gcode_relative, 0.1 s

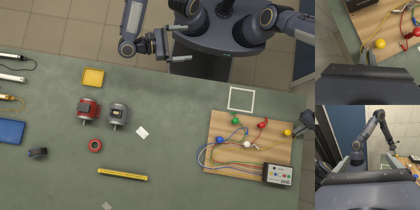R 290 -157 1152, -30 95 -7, 95 30 5, 110. L 494 440 869, 48 -24 -84, -45 -89 0, 6. Base. Camera 674 -182 2056, -14 -4 -99, -21 98 -1

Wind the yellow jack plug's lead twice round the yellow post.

T2 G91 G1 X-9.5 Y-14.7 Z-0.4 A0.3 B0.4 C0.1 S0.0
